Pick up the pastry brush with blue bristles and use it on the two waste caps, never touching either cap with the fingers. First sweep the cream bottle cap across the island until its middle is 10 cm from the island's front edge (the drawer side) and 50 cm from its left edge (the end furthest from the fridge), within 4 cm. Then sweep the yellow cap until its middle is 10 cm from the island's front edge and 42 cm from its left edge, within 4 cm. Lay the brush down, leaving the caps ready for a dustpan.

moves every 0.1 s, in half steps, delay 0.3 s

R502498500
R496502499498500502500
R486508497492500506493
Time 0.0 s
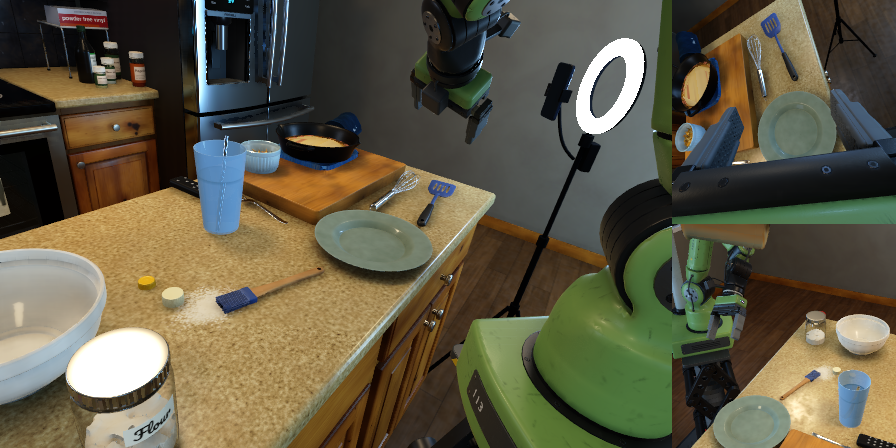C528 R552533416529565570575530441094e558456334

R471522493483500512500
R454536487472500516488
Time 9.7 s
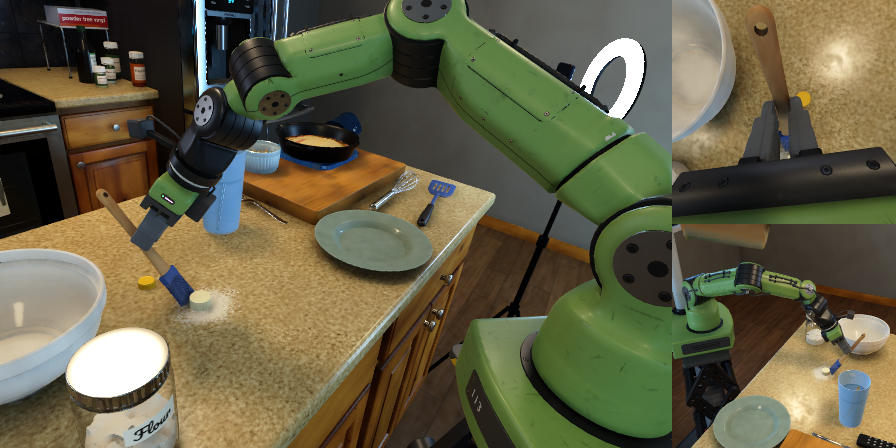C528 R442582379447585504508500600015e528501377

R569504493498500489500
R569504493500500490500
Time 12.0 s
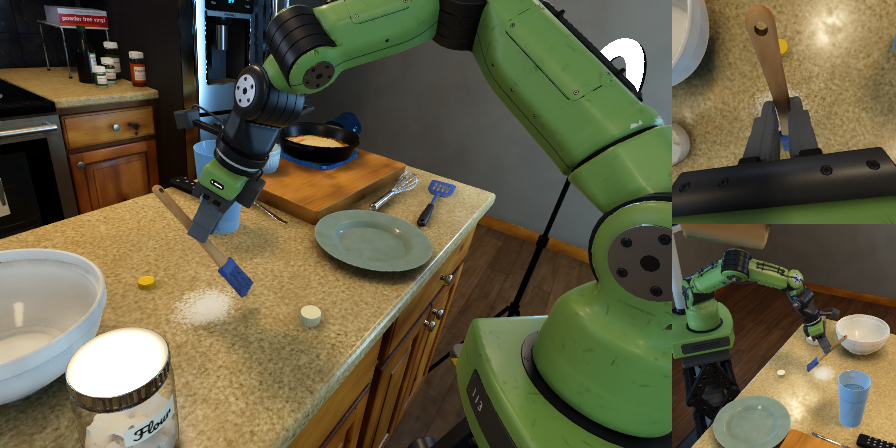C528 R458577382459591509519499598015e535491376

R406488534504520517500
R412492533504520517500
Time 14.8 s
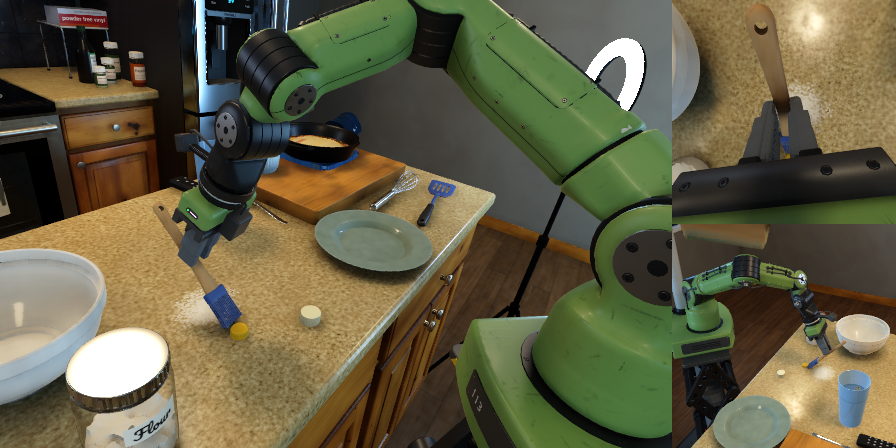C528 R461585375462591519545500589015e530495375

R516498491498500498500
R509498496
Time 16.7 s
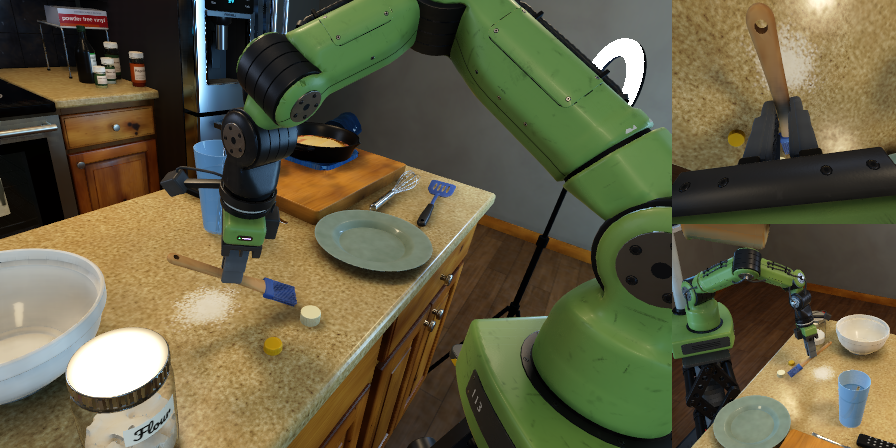C528 R474590373486597518466478592015e527493369

R514530509504436472500
R515530507502440474500e472528487
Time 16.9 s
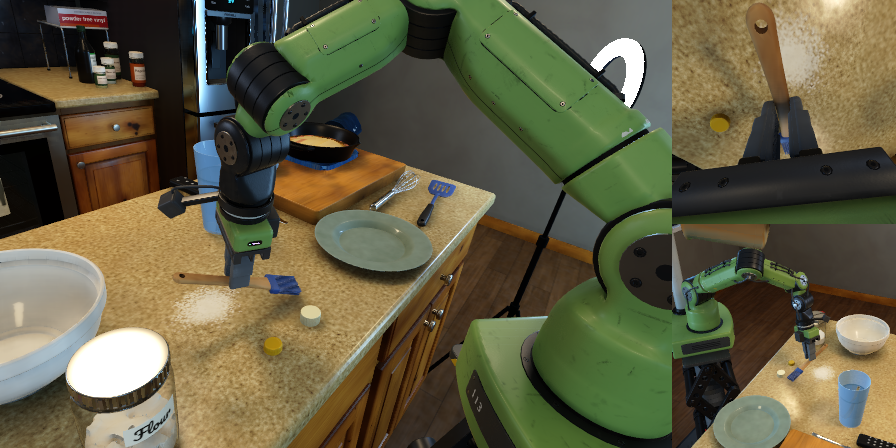C528 R476592374491598518448480583015e525494368

R513532507501450478500
R509532506502464484500
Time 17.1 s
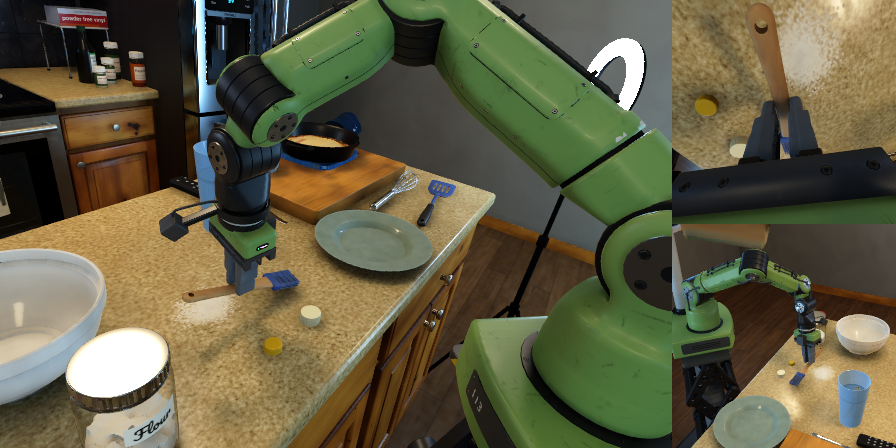C528 R477597376499598519423487563015e520497365

R506526501500480492500
R504518499
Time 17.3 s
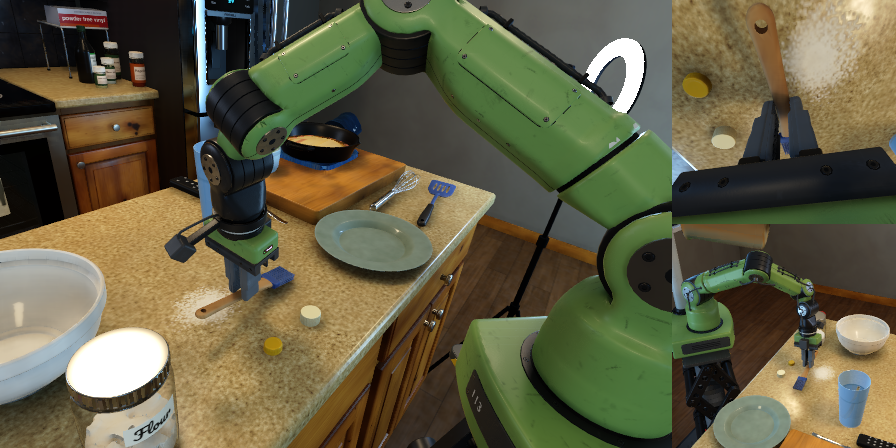C528 R478600376503598519413493549015e519499365

R502508500
hold
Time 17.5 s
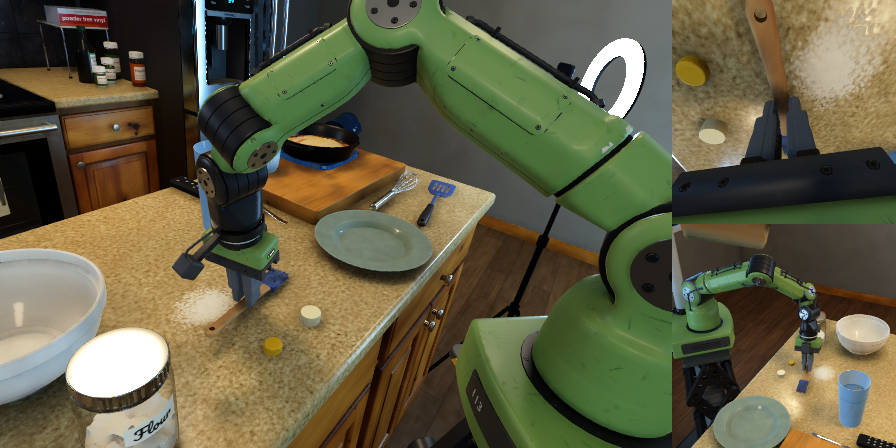C528 R479603377506598520407499536002e517502364

hold
R500498500
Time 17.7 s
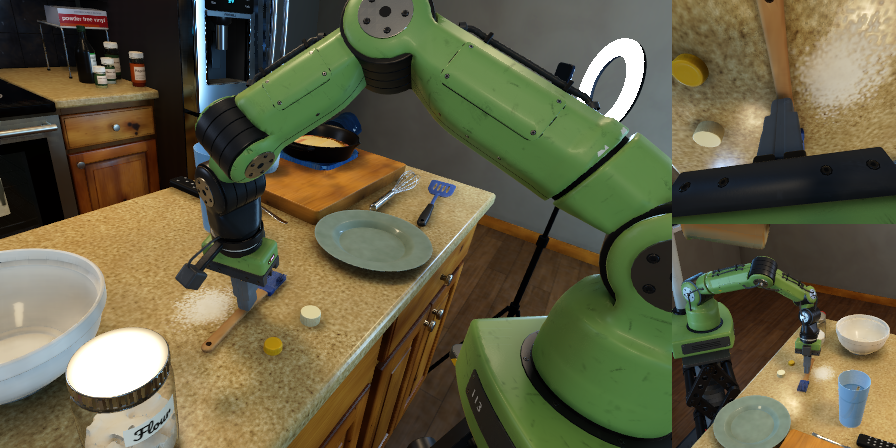C528 R479606377507598520406500533000e516503364

hold
hold
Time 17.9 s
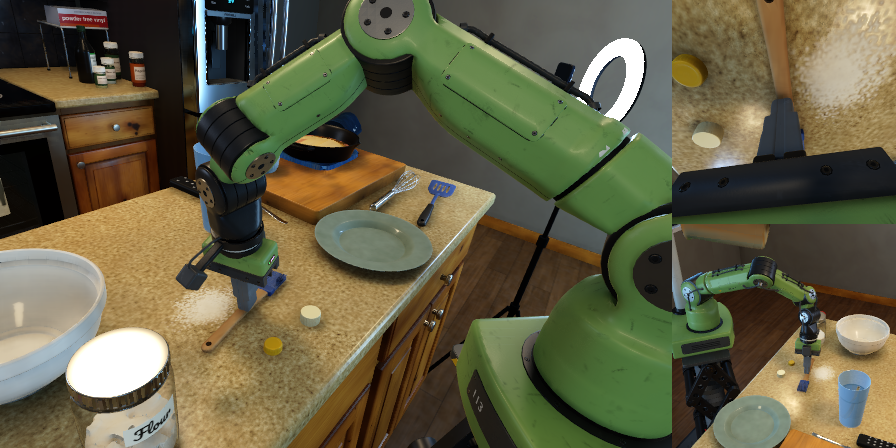C528 R479606377507598520406500533000e516503364

hold
R502498500
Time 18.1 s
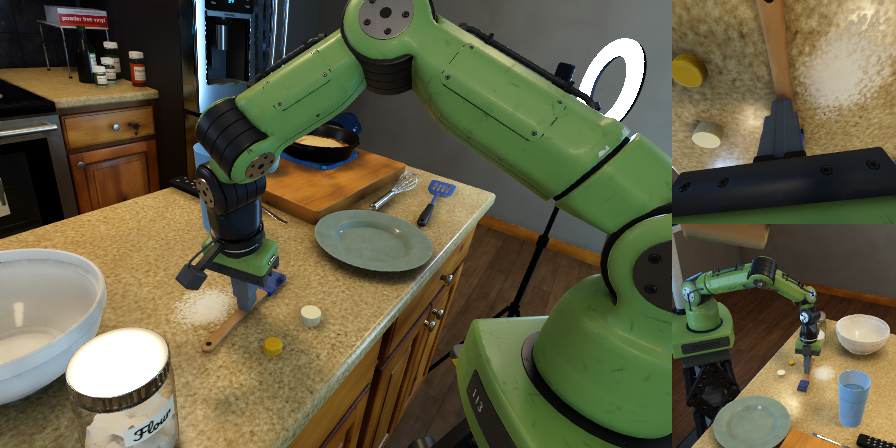C528 R479606377507598520406500533000e516503364

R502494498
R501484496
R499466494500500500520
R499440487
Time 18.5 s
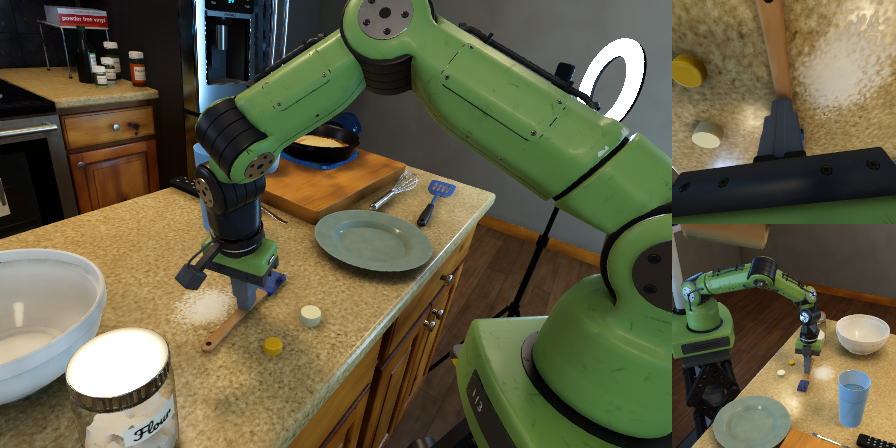C528 R479606377507598520406500533000e516503364

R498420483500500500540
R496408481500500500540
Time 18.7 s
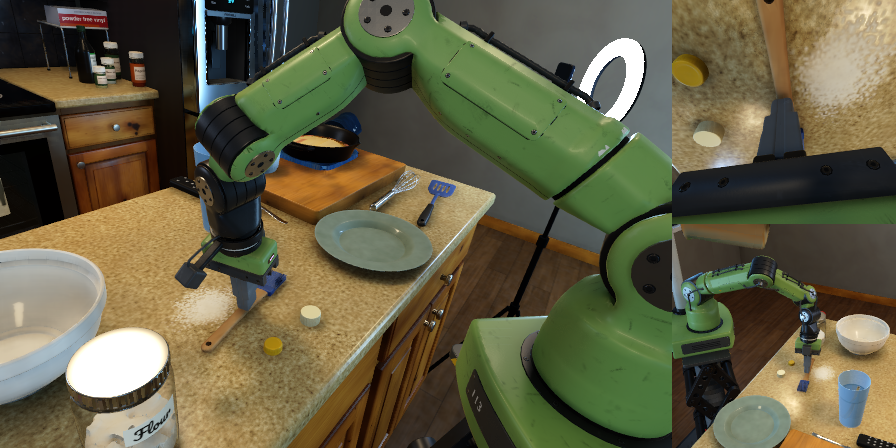C528 R479604377507598520406500533000e516502364

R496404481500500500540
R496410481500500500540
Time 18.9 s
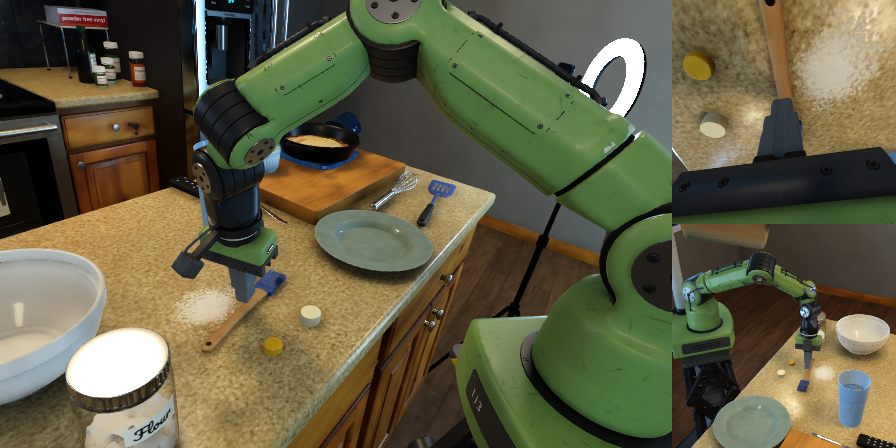C528 R478599375507598520406500533000e517498362

R498424483500500500540
R498448489500500500534
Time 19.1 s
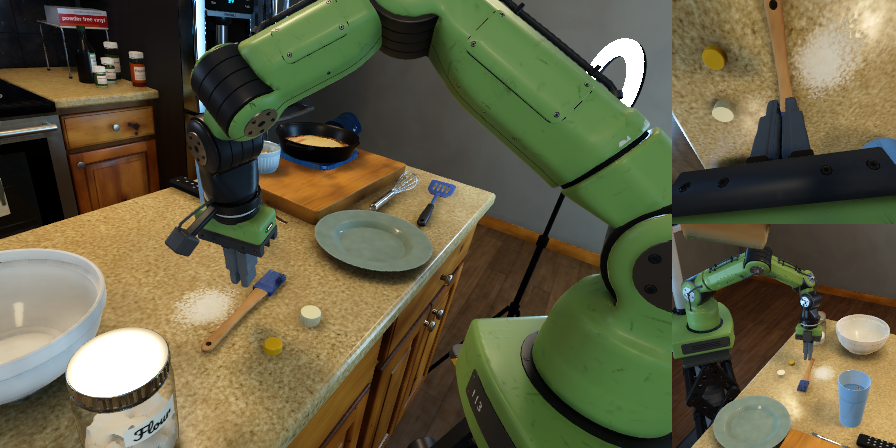C528 R478589373507598520406500533013e519492359

R501470496
R500486498
